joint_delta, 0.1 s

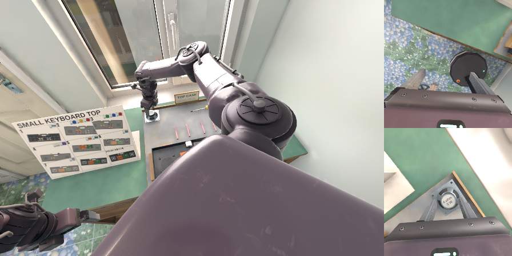R joints 79 46 -112 51 -49 12 -92, 609 -433 75, 20 5 -98, 24 -97 0, 55. L joints 104 32 -121 115 -64 1 139, 404 123 174, 0 0 -100, -50 -86 0, 110. Torso joints 769. Base. Head -59 55. Camera 94 -63 729, 29 -49 -82, -86 -52 0

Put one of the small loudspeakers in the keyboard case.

R483487499478514506498500 B500500500
